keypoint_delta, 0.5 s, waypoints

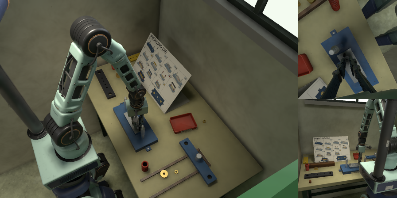R -40 1021 603, 0 100 0, -97 0 -23, 16. Base. Camera 1099, 1 80 60, 100 -2 0

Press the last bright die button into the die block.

R501501499513500505483500499
